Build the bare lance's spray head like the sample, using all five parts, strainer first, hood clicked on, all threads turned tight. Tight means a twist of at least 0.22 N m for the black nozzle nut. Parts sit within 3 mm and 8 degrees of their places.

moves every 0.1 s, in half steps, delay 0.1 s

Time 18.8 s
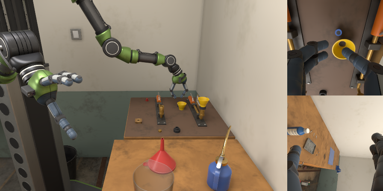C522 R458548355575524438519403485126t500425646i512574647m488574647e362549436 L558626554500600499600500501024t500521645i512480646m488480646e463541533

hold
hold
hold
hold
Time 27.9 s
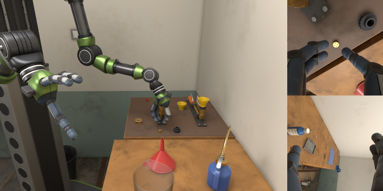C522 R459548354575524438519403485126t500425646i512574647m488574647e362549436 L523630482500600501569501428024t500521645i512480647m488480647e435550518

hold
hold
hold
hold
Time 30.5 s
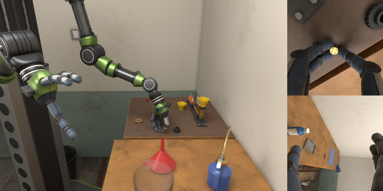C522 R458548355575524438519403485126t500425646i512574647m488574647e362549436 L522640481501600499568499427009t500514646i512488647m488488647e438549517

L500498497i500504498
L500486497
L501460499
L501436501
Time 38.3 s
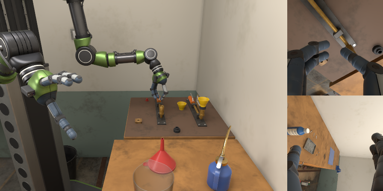C522 R458548355575524438519403485126t500425646i512574647m488574647e362549436 L523613525500600500568500426019t500518645i512482646m488482646e427551524

L468540625
L468540625
L469540623
L469540623
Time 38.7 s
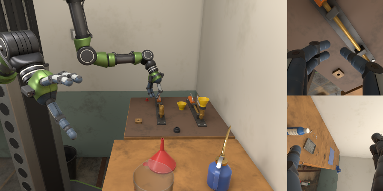C522 R458548355575524438519403485126t500425646i512574647m488574647e362549436 L517620550500600499568500427018t500518646i512483647m488483647e428551526

L469542623
L469540623
L469538618
L473532602
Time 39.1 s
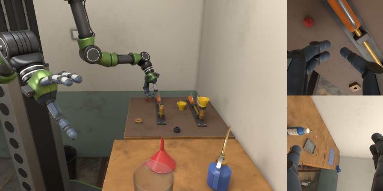C522 R458548355575524438519403485126t500425646i512574647m488574647e362549436 L512627571500600499568500427018t500518646i512483647m488483647e433550532

L480526581
L488518550
hold
hold
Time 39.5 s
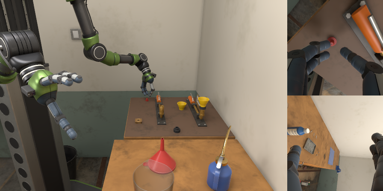C522 R458548355575524438519403485126t500425646i512574647m488574647e362549436 L510630583500600500568500427018t500518646i512483647m488483647e437549537

hold
hold
hold
L501514499
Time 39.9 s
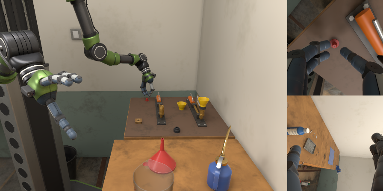C522 R458548354575524438519403485126t500425646i512574647m488574647e362549436 L510630583500600500568500427018t500518646i512483647m488483647e437549537

L503528500
L503536500501500499500
L501534499
L500530497
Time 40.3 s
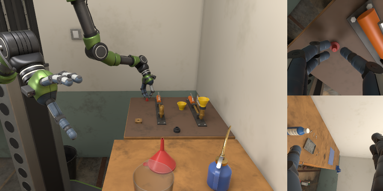C522 R458548355575524438519403485126t500425646i512574647m488574647e362549436 L510636583500600500568500427018t500518646i512483647m488483647e438548539

L500524497
L500516497
hold
hold
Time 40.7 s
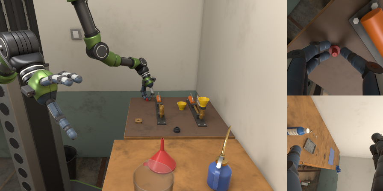C522 R458548355575524438519403485126t500425646i512574647m488574647e362549436 L510638583500600500568500427018t500518646i512483647m488483647e439548539

L501502496
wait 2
Lt500497500m500503499
hold
Lt500497500m500503500
Lt500496500m500503500
Lm500503500
Lt500496499m500504499
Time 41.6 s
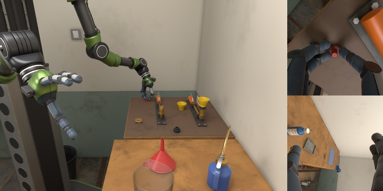C522 R458548355575524438519403485126t500425646i512574647m488574647e362549436 L510638583500600501568500427012t500514646i512483647m488487646e439548539

Lt500495499m500504499
Lm500504499
Lt500495498
Lt500494497
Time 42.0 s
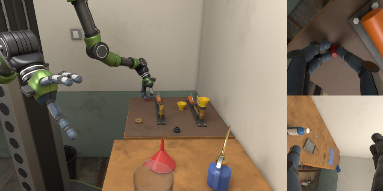C522 R458548355575524438519403485126t500425646i512574647m488574647e362549436 L510638583500600501568500427008t500511646i512483647m488488647e439548539

hold
Lt500494498m500505498
Lt500495498
hold
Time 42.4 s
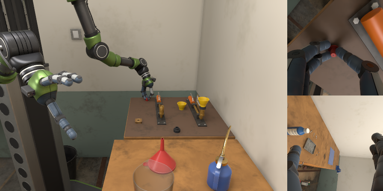C522 R458548355575524438519403485126t500425646i512574647m488574647e362549436 L510638583500600501568500427007t500509645i512483647m488487647e439548539

hold
hold
L501500499
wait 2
L500492497
